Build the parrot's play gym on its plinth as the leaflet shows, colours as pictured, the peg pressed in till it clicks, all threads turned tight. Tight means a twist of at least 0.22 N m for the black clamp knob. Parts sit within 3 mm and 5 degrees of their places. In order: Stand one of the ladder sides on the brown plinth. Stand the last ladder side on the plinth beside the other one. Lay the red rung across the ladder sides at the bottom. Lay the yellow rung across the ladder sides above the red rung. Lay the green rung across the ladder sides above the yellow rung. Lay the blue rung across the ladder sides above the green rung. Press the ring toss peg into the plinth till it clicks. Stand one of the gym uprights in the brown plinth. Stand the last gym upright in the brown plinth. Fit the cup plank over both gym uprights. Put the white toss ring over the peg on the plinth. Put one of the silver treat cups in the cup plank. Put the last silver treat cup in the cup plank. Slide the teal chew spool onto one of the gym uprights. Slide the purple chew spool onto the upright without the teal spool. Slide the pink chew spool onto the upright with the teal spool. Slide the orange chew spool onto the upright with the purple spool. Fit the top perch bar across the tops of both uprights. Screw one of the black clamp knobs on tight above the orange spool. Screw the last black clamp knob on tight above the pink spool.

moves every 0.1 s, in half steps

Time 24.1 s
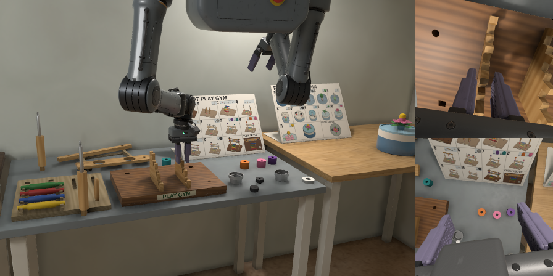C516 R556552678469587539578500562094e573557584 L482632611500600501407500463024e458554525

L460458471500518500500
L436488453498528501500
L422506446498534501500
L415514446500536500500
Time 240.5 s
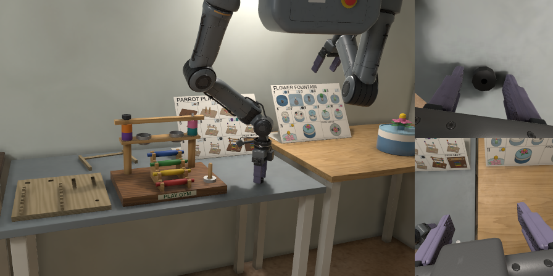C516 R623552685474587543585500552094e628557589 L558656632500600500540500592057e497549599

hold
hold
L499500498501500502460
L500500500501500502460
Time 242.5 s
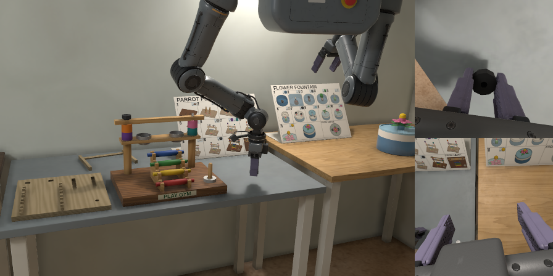C516 R623552685474587543585500552094e628557589 L550646626500600501514499599031e486548589

L463470472500462500500
L461468477500462500500
L460466483498464501500
L459464488498464501500
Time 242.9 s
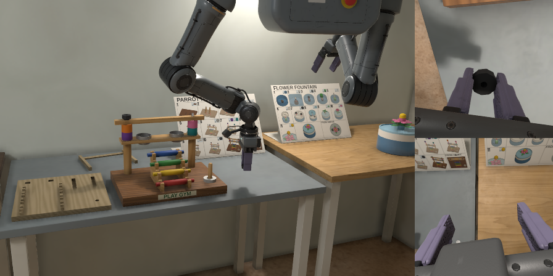C516 R623552685474587543585500552094e628557589 L542639621499600501486499599031e479547578

L460462493500464500500
L461464499500462500500
L466466503500462500500
L470468505500464500500
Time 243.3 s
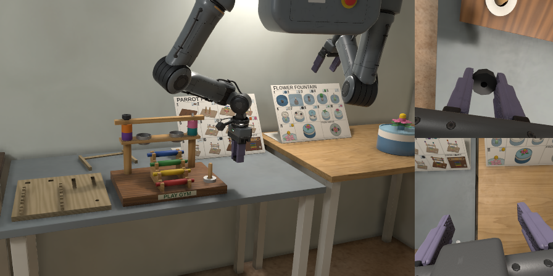C516 R623552685474587543585500552094e628557589 L533631620500600500458499591031e476546570

L469470508498464501500
L470470510498464501500e504502495
L472468511500464500500e491496508
L471466514500462500500e478486524
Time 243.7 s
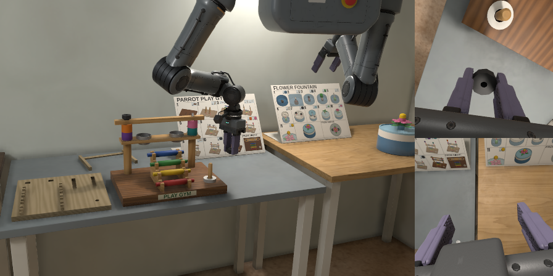C516 R623552685474587543585500552094e628557589 L527623622500600500435500576031e475546569

L469466518500462500500e463474543
L470464520500464500500e449460557
L467464519497464499500e445450562
L466464522497462499500e449446557
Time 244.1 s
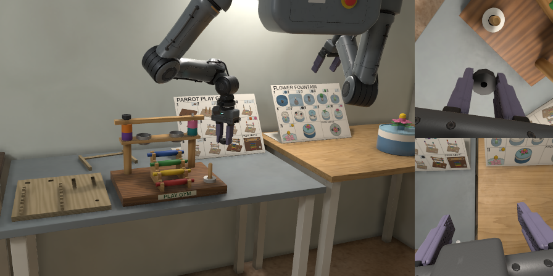C516 R623552685474587543585500552094e628557589 L521617626499600500418499557031e465538579

L468462524499462498500e454446547
L469462522500462500500e460450538
L466462522500464500500e466452532
L468462524499464498500e470454527
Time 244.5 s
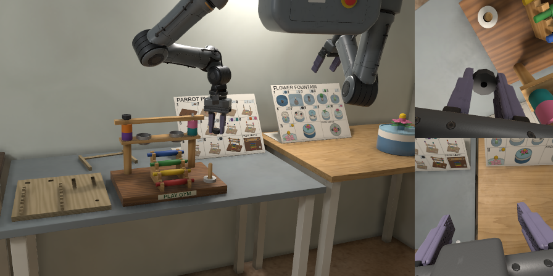C516 R623552685474587543585500552094e628557589 L513607631500600500404500528031e456527588

L468462524499462498500e471452526
L469462522500464500500e473450525
L468462524500464500500e474448522
L468462524500464500500e475448521
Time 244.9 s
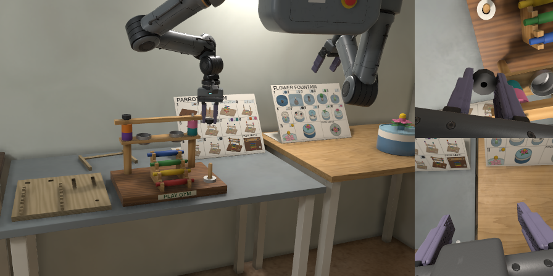C516 R623552685474587543585500552094e628557589 L505599637500600500400500500031e449516593

L468462524500464500500e478448517
L468462524500462500500e480448513
L468462524499462498500e482448512
L466462522499464498500e483448511
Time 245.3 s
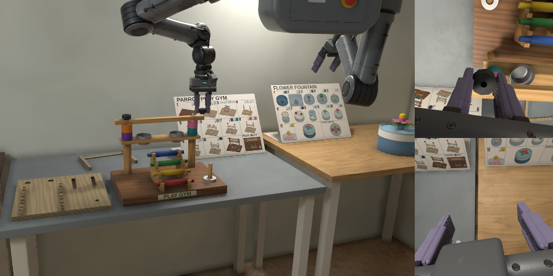C516 R623552685474587543585500552094e628557589 L498590642500600499404500471031e445504596

L468462524500464500500e485450510
L469462522500464500500e488454508
L470466520500466500500e490454507
L477482515500474500500e493468504
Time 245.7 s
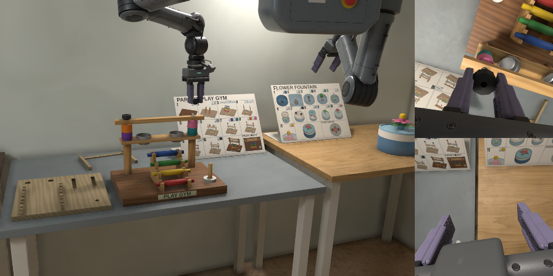C516 R623552685474587543585500552094e628557589 L491582646501600499416500446031e442493598

L486496511500484500500e498484504
hold
L497500502500498500500
L498500501
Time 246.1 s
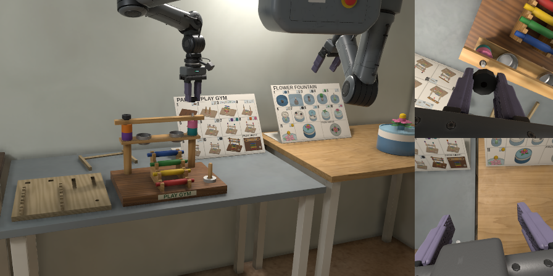C516 R623552685474587543585500552094e628557589 L489582648501600499420500440031e441491598

hold
L500504500
L500518500
L500534500
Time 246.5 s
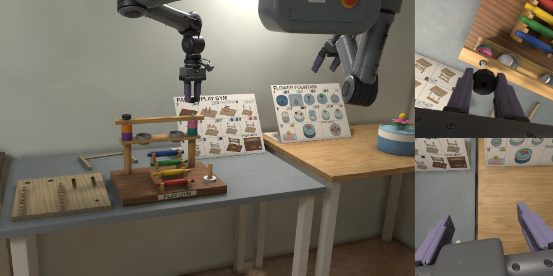C516 R623552685474587543585500552094e628557589 L489583648501600499420500440031e441492598

L503544501
L503548501
L500538500
L500526500
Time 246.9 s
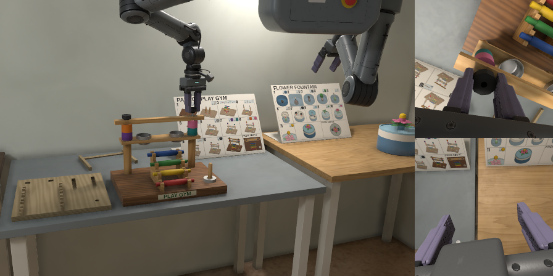C516 R623552685474587543585500552094e628557589 L489593648501600499420500440031e443496599

L500512500
hold
hold
L500500500500544500500
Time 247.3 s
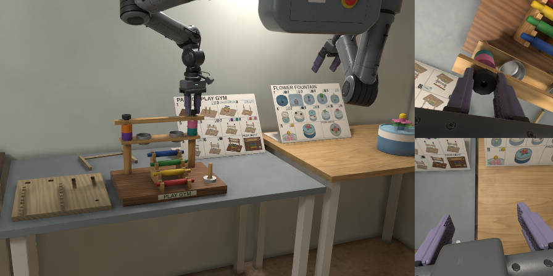C516 R623552685474587543585500552094e628557589 L489594648501600499420500440031e443497599

L498500501500588500500e501490509
L498500501500600500500
L499502498501600502500
L499500498501602502500
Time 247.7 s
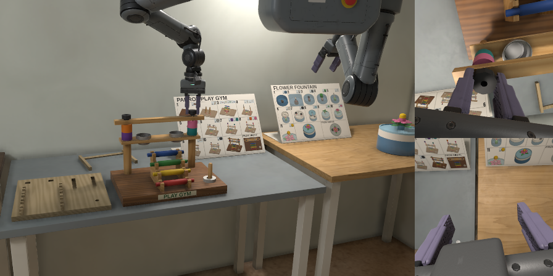C516 R623552685474587543585500552094e628557589 L490594648500600499400500507030e443495600

L499500498498602501500e499488510
L497500499498602501500
L497500499501602502500
L497500499501602502500
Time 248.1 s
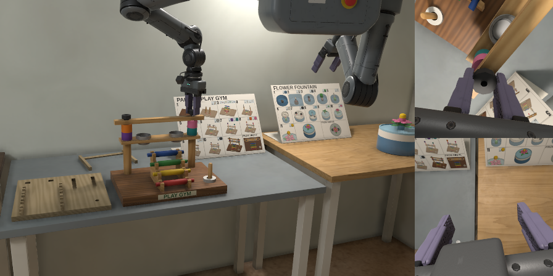C516 R623552685474587543585500552094e629557590 L490594648500600499427500569030e443493602

L497500499499602503500e501488509
L496500501501602502500
L496500501501602502500
L497500502501602502500
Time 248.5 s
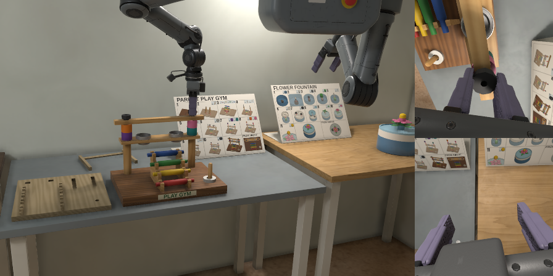C516 R623552685474587543585500552094e628557589 L490594648500600500506500600030e443491603

L497500502501602502500e500486507
L498500501501602502500
L498500501501602502500
L498500501503602501500
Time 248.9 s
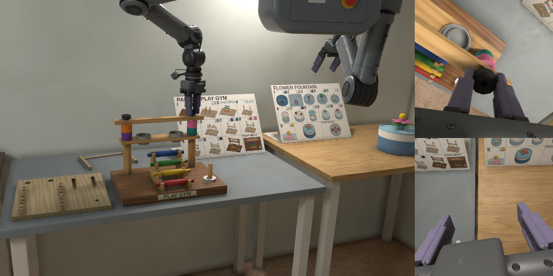C516 R623552685474587543585500552094e628557589 L489594648500600500575500566030e443489604

L498500501503604501500
L499500503501604502500e501486509
L499500503501602502500
L501500502503600501500
